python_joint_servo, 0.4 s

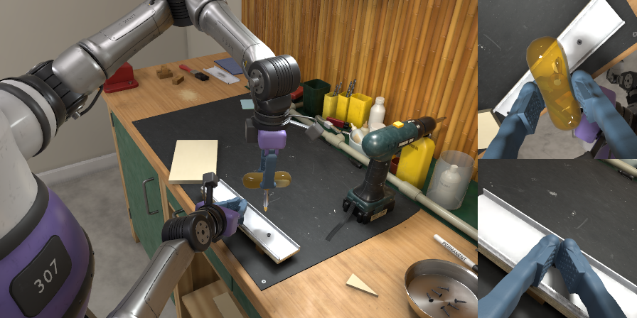R joints 53 -15 -88 72 -152 23 26, 382 351 906, 22 91 -36, 97 -23 1, 0. L joints -49 126 46 109 -70 77 61, 448 321 1023, -3 2 -100, 31 -95 -3, 29. Torso joints 244. Camera 571 -353 1513, -22 81 -55, 97 26 0
right.servo_j([0.930, -0.261, -1.541, 1.258, -2.657, 0.399, 0.459])
right.gripper.move(0.000)
left.servo_j([-0.856, 2.203, 0.807, 1.896, -1.224, 1.343, 1.066])
left.gripper.move(0.029)
torso.move(0.244)

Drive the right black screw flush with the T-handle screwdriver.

right.servo_j([0.928, -0.266, -1.556, 1.232, -2.641, 0.395, 0.457])
left.servo_j([-0.870, 2.319, 0.739, 1.858, -1.148, 1.213, 1.927])
left.gripper.move(0.000)
torso.move(0.243)
